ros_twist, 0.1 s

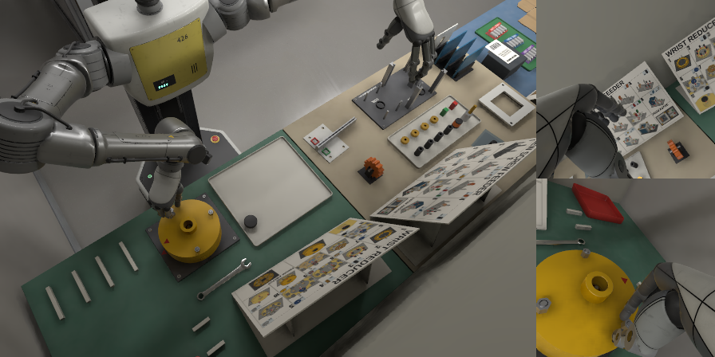R 467 -222 84, 0 0 -100, 53 -85 0, 5, tips 16 35 134, 17 66 135, 7 47 80, -11 43 71. L 593 383 403, 0 0 -100, -100 0 0, 104, tips 9 10 133, 25 -112 135, 7 -113 135, -11 -113 131. Base. Camera 915 -279 1025, -35 31 -88, 60 80 4

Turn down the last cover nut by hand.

right_twist: {linear: {x: -0.029, y: -0.074, z: -0.006}, angular: {x: 0.00, y: 0.00, z: 0.00}}
right_gripper: {position: 0.004}
right_thumb: {thumb_x: 0.000, thumb_y: 0.000, thumb_z: 0.000}
right_index: {index_x: 0.000, index_y: 0.000, index_z: 0.000}
right_middle: {middle_x: 0.000, middle_y: 0.000, middle_z: 0.000}
right_ring: {ring_x: 0.000, ring_y: 0.000, ring_z: 0.000}
left_twist: {linear: {x: -0.008, y: -0.003, z: 0.005}, angular: {x: 0.00, y: 0.00, z: 0.00}}
left_gripper: {position: 0.104}
left_thumb: {thumb_x: 0.000, thumb_y: 0.000, thumb_z: 0.000}
left_index: {index_x: 0.000, index_y: 0.000, index_z: 0.000}
left_middle: {middle_x: 0.000, middle_y: 0.000, middle_z: 0.000}
left_ring: {ring_x: 0.000, ring_y: 0.000, ring_z: 0.000}
cmd_vel: {linear: {x: 0.000, y: 0.000}, angular: {z: 0.00}}
